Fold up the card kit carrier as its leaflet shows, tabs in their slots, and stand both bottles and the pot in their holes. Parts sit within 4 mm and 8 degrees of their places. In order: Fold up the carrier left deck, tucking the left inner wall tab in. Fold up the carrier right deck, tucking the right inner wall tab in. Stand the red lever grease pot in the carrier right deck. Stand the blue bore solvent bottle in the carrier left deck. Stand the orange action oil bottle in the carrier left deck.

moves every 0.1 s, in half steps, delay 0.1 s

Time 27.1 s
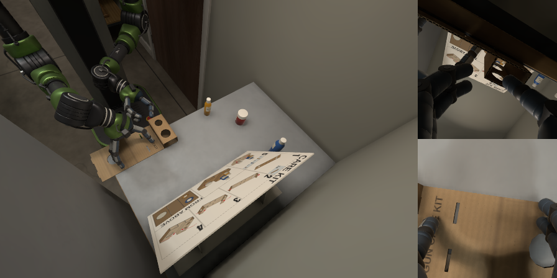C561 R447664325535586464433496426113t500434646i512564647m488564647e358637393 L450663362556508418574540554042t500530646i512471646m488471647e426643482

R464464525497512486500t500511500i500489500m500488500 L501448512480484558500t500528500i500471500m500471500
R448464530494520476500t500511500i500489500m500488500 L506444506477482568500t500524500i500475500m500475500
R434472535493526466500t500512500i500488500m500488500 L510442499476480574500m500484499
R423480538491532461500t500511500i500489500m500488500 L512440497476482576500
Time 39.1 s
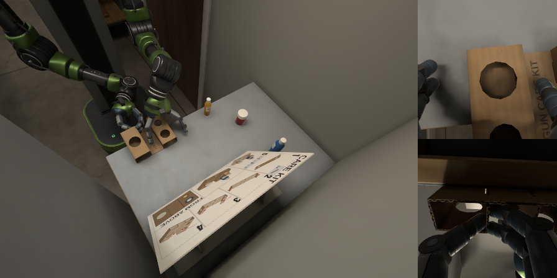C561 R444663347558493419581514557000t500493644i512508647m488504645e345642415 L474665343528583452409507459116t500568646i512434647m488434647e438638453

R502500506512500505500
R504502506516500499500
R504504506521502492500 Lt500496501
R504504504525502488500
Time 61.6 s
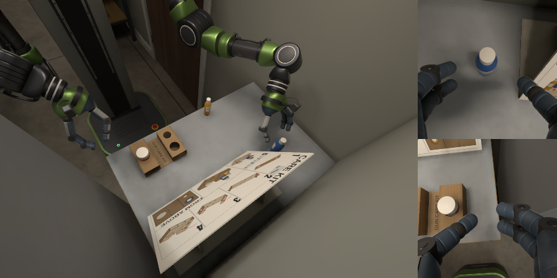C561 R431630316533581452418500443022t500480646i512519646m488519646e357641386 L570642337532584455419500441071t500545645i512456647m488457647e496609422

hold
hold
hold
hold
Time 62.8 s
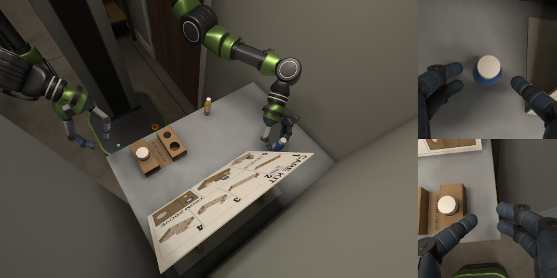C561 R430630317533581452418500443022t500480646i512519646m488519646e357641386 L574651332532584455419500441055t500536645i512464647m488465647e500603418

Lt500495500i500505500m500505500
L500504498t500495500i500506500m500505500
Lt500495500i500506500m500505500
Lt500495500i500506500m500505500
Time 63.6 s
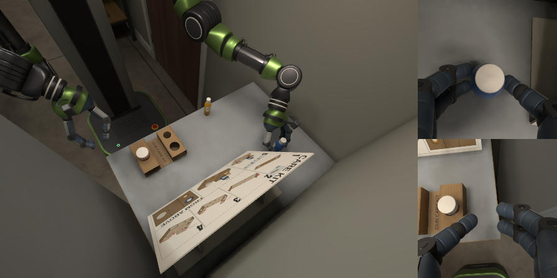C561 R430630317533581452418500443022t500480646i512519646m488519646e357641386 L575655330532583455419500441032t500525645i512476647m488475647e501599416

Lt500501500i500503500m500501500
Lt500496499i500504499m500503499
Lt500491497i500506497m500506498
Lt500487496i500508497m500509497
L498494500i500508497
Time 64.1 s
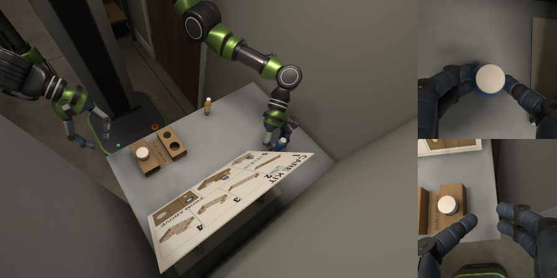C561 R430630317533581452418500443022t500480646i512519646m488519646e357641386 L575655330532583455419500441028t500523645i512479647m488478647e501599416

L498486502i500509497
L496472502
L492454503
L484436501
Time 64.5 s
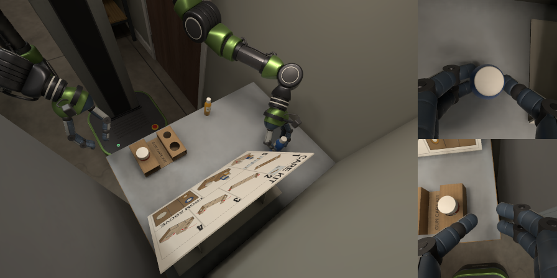C561 R430630317533581452418500443022t500480646i512519646m488519646e357641386 L575653330532583455419500441027t500522645i512479647m488478647e501599417

L472416500498502500500
L456406501498504498500
L440400501498506498500
L422406502498508498500
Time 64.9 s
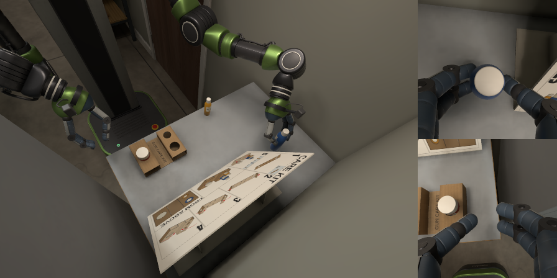C561 R430630317533581452418500443022t500480646i512519646m488519646e357641386 L570639330532583454418500442027t500522645i512479647m488478647e499603418

L410418501498508498500
L396440502498510498500
L384462501496512498500
L374480502496512498500
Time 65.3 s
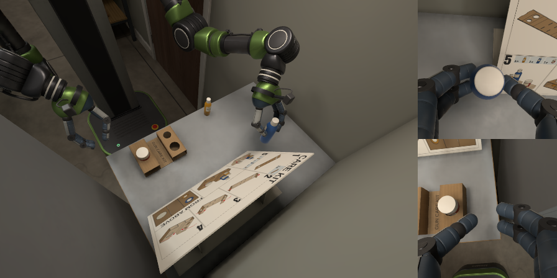C561 R430630317533581452418500443022t500480646i512519646m488519646e357641386 L557627330531582452416500446027t500522645i512479647m488478647e492611418

L368492502496512498500
L366496502496512498500
L366498502496514498500
L366500500496514498500
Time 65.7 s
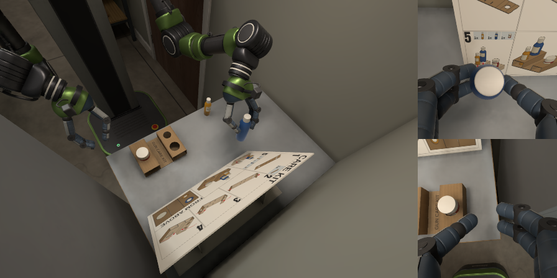C561 R430630317533581452418500443022t500480646i512519646m488519646e357641386 L533625330529580447412500452027t500522645i512479647m488478647e481621421

L366500500494512498500
L366502502494512498500
L368504502494512496500
L372514502496512496500
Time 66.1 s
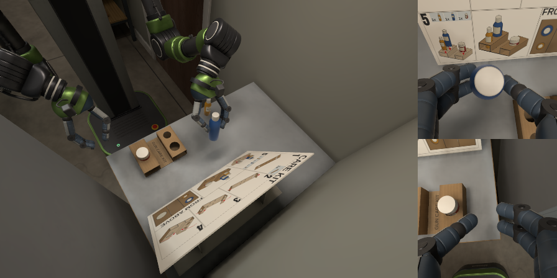C561 R430630317533581452418500443022t500480646i512519646m488519646e357641386 L511625330526578443409500459027t500522645i512479647m488478647e469629425

L378528501496512498500
L388544503498512498500
L404558503496510498500
L424564504498508498500
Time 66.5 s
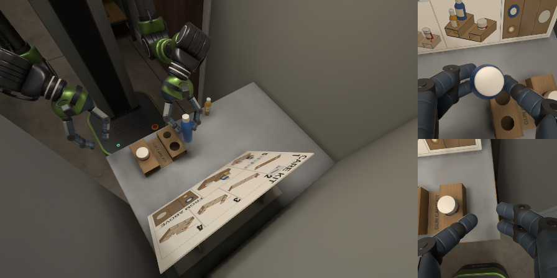C561 R430630317534581452418500443022t500480646i512519646m488519646e357641386 L490630330523576440406501465027t500522645i512479647m488478647e458634431

L444562502498506500500
L464550503
L482534501
L492520503
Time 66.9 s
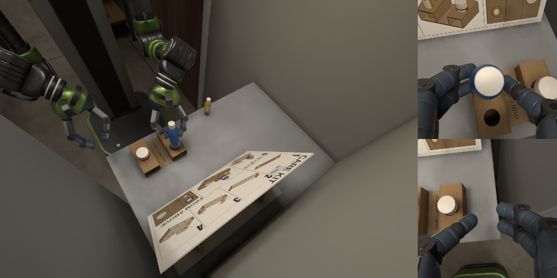C561 R430630317534581452418500443022t500480646i512519646m488519646e357641386 L482639330522576438405501468027t500522645i512479647m488478647e451638438

hold
L498502502
hold
hold
hold
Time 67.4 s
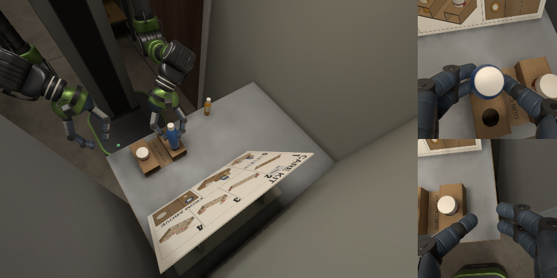C561 R430630317534581452418500443022t500480646i512519646m488519646e357641386 L481642330521576438405501468027t500522645i512479647m488478647e450639439

hold
L502498504
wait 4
L498502502
L498506502498500502500
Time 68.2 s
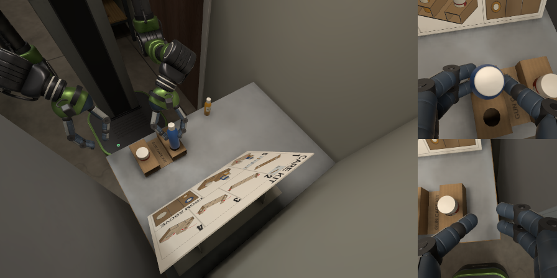C561 R430630317534581452418500443022t500480646i512519646m488519646e357641386 L481642331521576438405501468027t500522645i512479647m488478647e450639439

L498510502
L498512502496500504500
L498512504
L496512506
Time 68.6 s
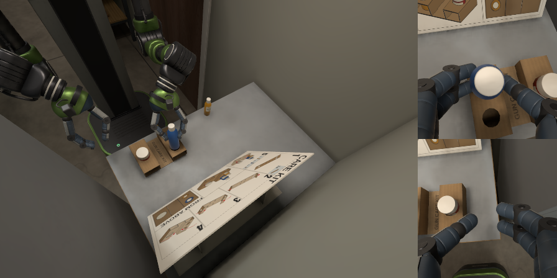C561 R430630317534581452418500443022t500480646i512519646m488519646e357641386 L481644331520575437405499468027t500522645i512479647m488478647e450639440

L497510508502500500500
L496506506506500502500
L498504502510500503500
L502504496514500505500
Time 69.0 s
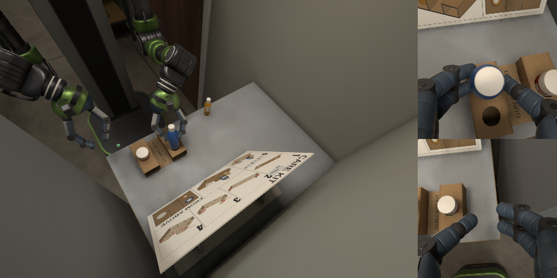C561 R430630317534581452418500443022t500480646i512519646m488519646e357641386 L481646332520576438405499468027t500522645i512479646m488478647e449639441

L503506492517500507500
L503508492516500505500
L502508496512500505500
L500510498510500503500
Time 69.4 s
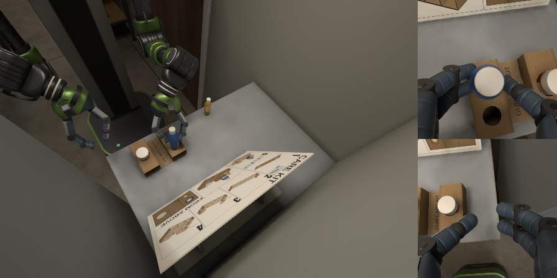C561 R430630317534581452418500443022t500480646i512519646m488519646e357641386 L481647331517582445405498468027t500522645i512479646m488478647e451638436

L500510498
L502512498506500502500
L502512500
L500514500504500502500
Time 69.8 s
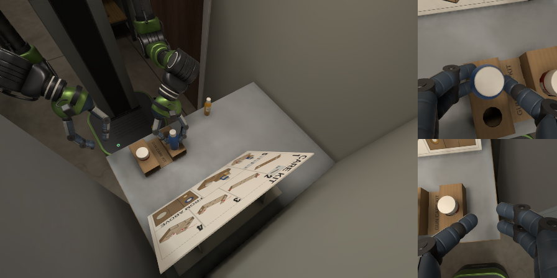C561 R430630317534581452418500443022t500480646i512519646m488519646e357641386 L481649330516584449405498468027t500522645i512479646m488478647e452637434

L500512502
L498512502
L498512502
L498514502
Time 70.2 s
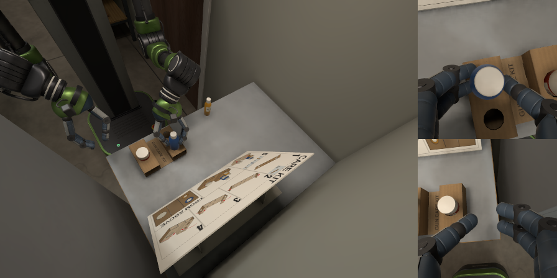C561 R430630317534581452418500443022t500480646i512519646m488519646e357641386 L482652330515586450405498468027t500522645i512479646m488478647e452637434

L500512502
L500506502
hold
hold
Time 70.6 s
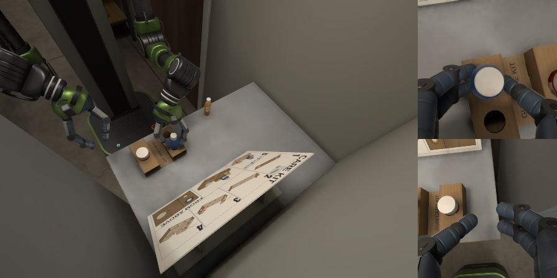C561 R430630317534581452418500443022t500480646i512519646m488519646e357641386 L482654330515586451405498468027t500522645i512479646m488478647e452637435

L498496502t500492498i500506499m500507498
L498492504t500497499i500502499m500502499
L497482508t500501500i500499500m500499500
L495468512t500502500i500498500m500498500
L493448519t500503500i500497500m500497500
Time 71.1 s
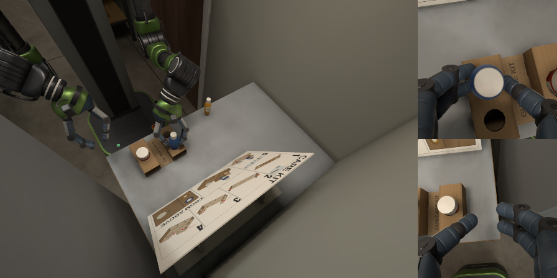C561 R430630317534581452418500443022t500480646i512519646m488519646e357641386 L481653330515586450405498468029t500523645i512478647m488477647e452637435

L494432525t500504500i500496500m500496500
L499424536500498500500t500512500i500488500m500489500
L506422548502496500500t500516500i500484500m500485500
L521430563502490500500t500513500i500486500
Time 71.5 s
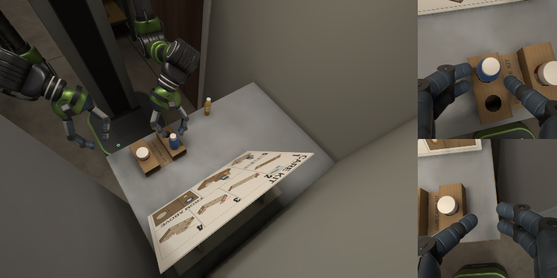C561 R430630317534581452418500443022t500480646i512519646m488519646e357641386 L481642335516585450406498467044t500531645i512471647m488470647e453637434

L534440576504484500500
L547456591504480502500
L556470602506476502500
L562486608506474502500
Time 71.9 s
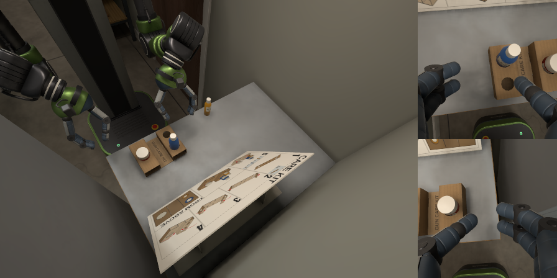C561 R430630317534581452418500443022t500480646i512519646m488519646e357641386 L487632348520586453409498459064t500541645i512460647m488460647e454637437

L565498609506474502500
L564516605506474502500
L560528600506476502500
L551540588506478500500
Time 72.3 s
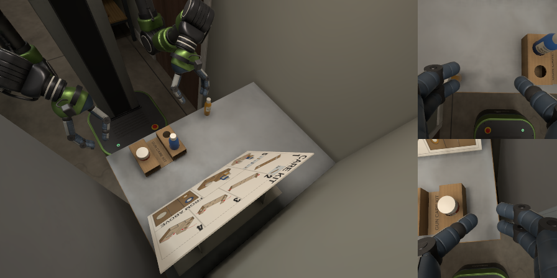C561 R430630317534581452418500443022t500480646i512519646m488519646e357641386 L498632366525588459416499446064t500541645i512460647m488460647e454639445

L542542575504482500500
L530538554502486500500
L521528537502490500500
L510516519
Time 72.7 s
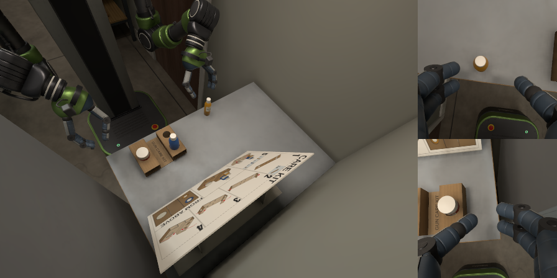C561 R430630317534581452418500443022t500480646i512519646m488519646e357641386 L505639377528589464421499438064t500541645i512460647m488460647e450641452

hold
hold
hold
hold
L504510496t500495500i500505500m500505500
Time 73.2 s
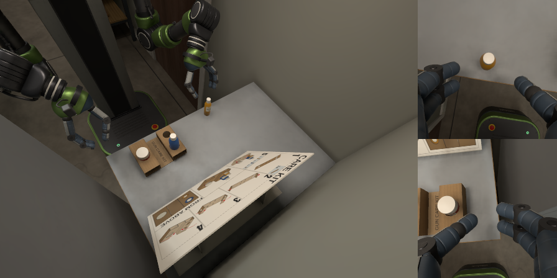C561 R430630317534581452418500443022t500480646i512519646m488519646e357641386 L506641380529589465423500436064t500541645i512460647m488460647e449642454

L507524491
L513544483t500495500i500505500m500505500
L514554479t500495500i500505500m500505500
L516556479t500495500i500505500m500505500
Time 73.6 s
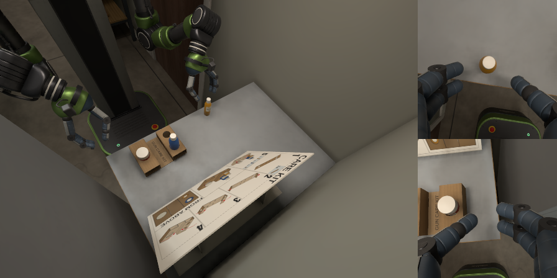C561 R430630317534581452418500443022t500480646i512519646m488519646e357641386 L508646378529589465423500436055t500536645i512464647m488464647e449642454

L515548483t500495500i500505500m500505500
L513538487t500495500i500506500m500505500
L507526491t500495500i500506500m500505500
L504514494t500495500i500506500m500505500
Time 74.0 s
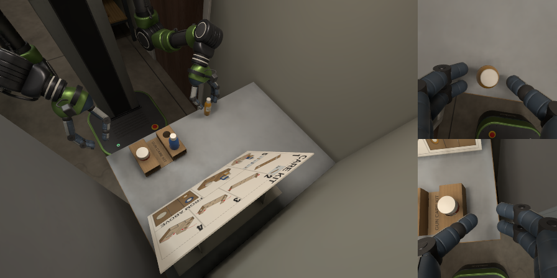C561 R430630317534581452418500443022t500480646i512519646m488519646e357641386 L510654374529589465423500436044t500531646i512470647m488469647e448642454

L500506498t500495500i500506500m500505500
Lt500495500i500506500m500505500
Lt500495500i500506500m500505500
Lt500495500i500506500m500505500
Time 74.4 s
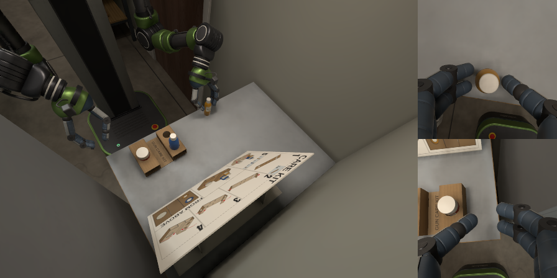C561 R430630317534581452418500443022t500480646i512519646m488519646e357641386 L511655374529589465423500436032t500525646i512477647m488475647e448642455

Lt500495500i500506500m500505500
Lt500495500i500506500m500505500
Lt500495500i500506500m500505500
Lt500501500i500501499m500505500
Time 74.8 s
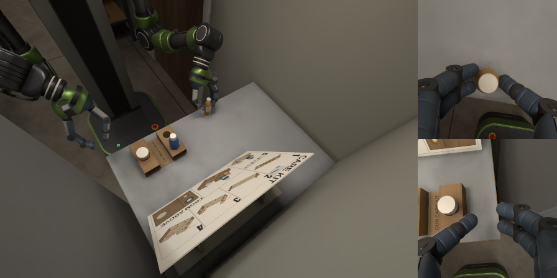C561 R430630317534581452418500443022t500480646i512519646m488519646e357641386 L511655374529589465423500436022t500520646i512482647m488481647e448642455

Lt500498500i500503499m500501500
Lt500494498i500506498m500503499
Lt500488496i500508497m500505498
L500494500t500490497
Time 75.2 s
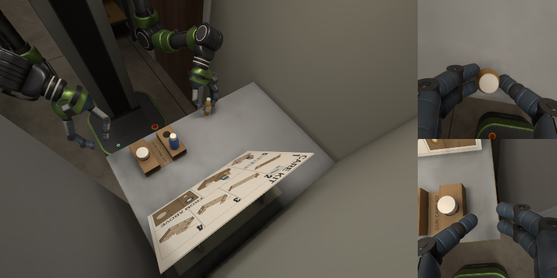C561 R430630317534581452418500443022t500480646i512519646m488519646e357641386 L511655374529589465423500436021t500520646i512483647m488482647e448642455

L500488500t500491497m500506498
L498476500i500509498
L494464498500502500500t500491497
L483454489498506498500m500507498
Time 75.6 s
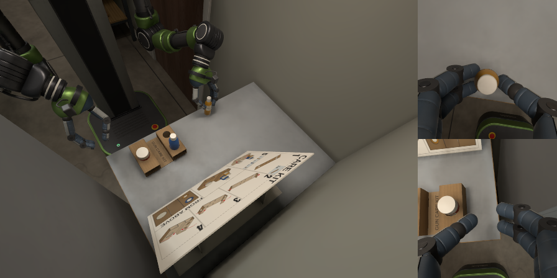C561 R430630317534581452418500443022t500480646i512519646m488519646e357641386 L511653374529589465423500436020t500519646i512483647m488482647e448642454

L468448476498510498500i500509497
L449452460496514496500
L430460445496520494500m500507497
L415470432494524494500t500490496
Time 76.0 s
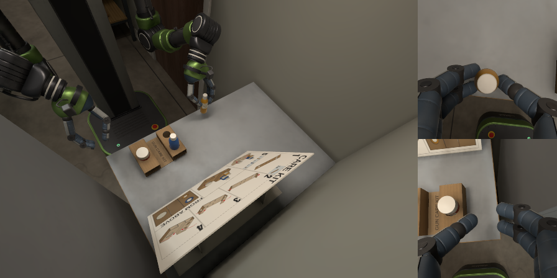C561 R430630317533581452418500443022t500480646i512519646m488519646e357641386 L505645369528588462419500441019t500519646i512483647m488482647e450641451

L406474425492528495500i500510496
L402478423492530495500
L402480421491530493500t500489496i500511496m500509497
L406484425491528493500
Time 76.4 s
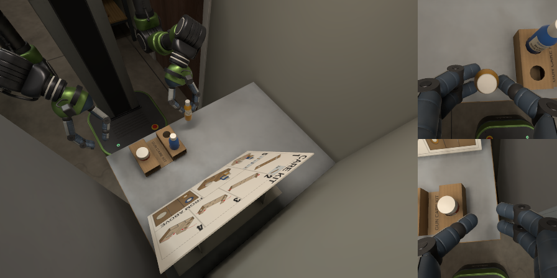C561 R430630317533581452418500443022t500480646i512519646m488519646e357641386 L490641356525585454411502454019t500519645i512483647m488482646e449641448

L415490432492526495500
L430500445494522496500
L447508462496516496500
L466514477498510498500
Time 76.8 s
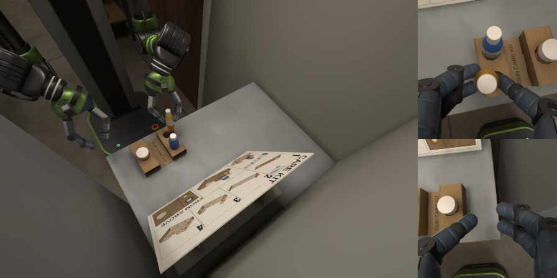C561 R430630317534581452418500443022t500480646i512519646m488519646e357641386 L477640346521583448406503466019t500519645i512483647m488482646e447640444

L483516489
L494512496
L498508500498502500500
L500502502
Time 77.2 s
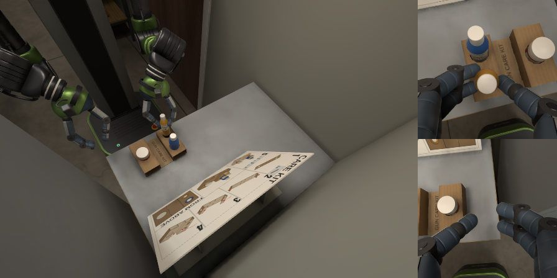C561 R430630317534581452418500443022t500480646i512519646m488519646e357641386 L473642342520582447405504470019t500519645i512483647m488482646e446640444

hold
hold
hold
hold
L498504502496500500500
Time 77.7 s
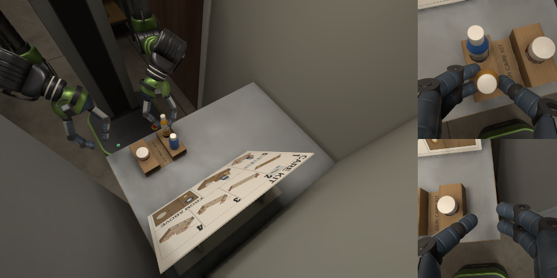C561 R430630317534581452418500443022t500480646i512519646m488519646e357641386 L473643342519582446404504471019t500519645i512483647m488482646e446640444

L498508502494500500500
L498512504492500501500
L498512506492500501500
L498512506
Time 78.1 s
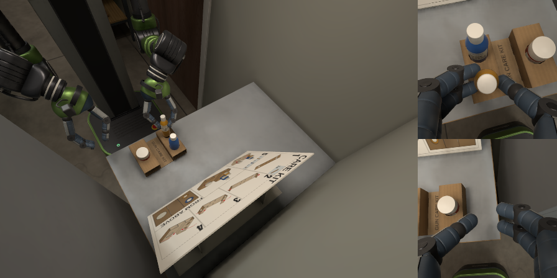C561 R430630317534581452418500443022t500480646i512519646m488519646e357641386 L473644342519580443404502471019t500519645i512483647m488482646e446641446

L499512508
L498508506502500502500
L498506504506500502500
L500504500512500503500
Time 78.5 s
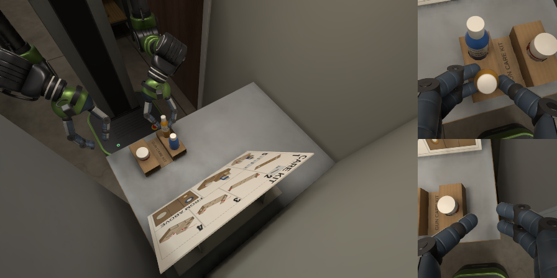C561 R430630317534581452418500443022t500480646i512519646m488519646e357641386 L473646343519580443404501471019t500519645i512483647m488482646e444641449

L502504494516500505500
L501506492518500505500
L502510494516500505500
L502510496510500503500
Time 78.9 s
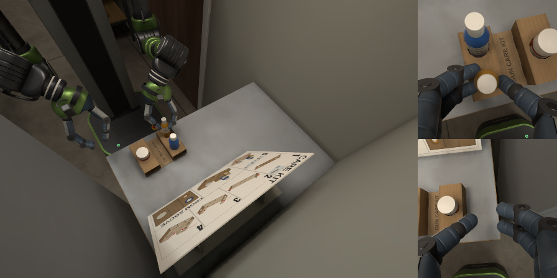C561 R430630317534581452418500443022t500480646i512519646m488519646e357641386 L473647343517584449404502471019t500519645i512483647m488482646e446640444

L500512498508500503500
L500512498506500502500
L500512498506500502500
L500514500
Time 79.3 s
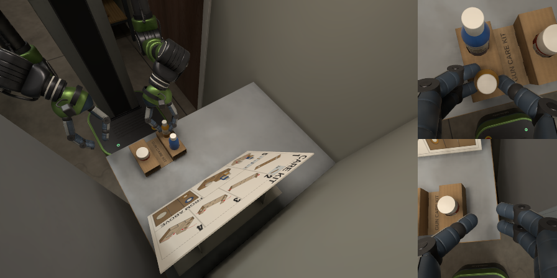C561 R430630317534581452418500443022t500480646i512519646m488519646e357641386 L473650342515588455404502471019t500519645i512483647m488482646e448640442

L500512500
L500512502
L500512502
L500514502
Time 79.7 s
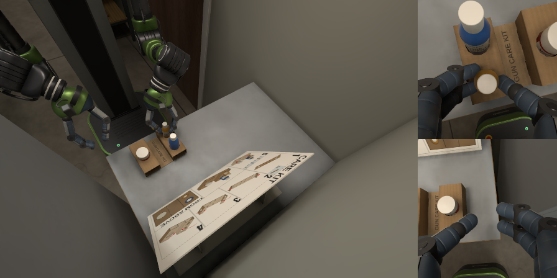C561 R430630317534581452418500443022t500480646i512519646m488519646e357641386 L473652341515588456404502471019t500519645i512483647m488482646e448640441

L498514502
hold
hold
hold
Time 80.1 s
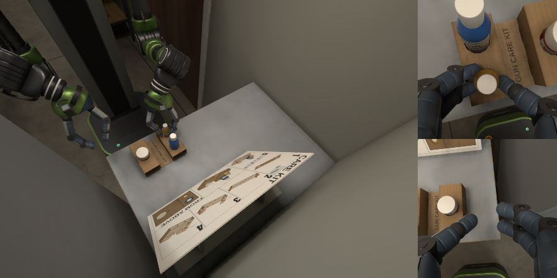C561 R430630317534581452418500443022t500480646i512519646m488519646e357641386 L473655342515588456404502471019t500519645i512483647m488482646e447640442

L500498502t500490497
L500496502t500495499i500505499m500504499
L500494504t500501500i500499500m500499500
L498484506t500501500i500498500m500498500
L497470510t500503500i500497500m500497500
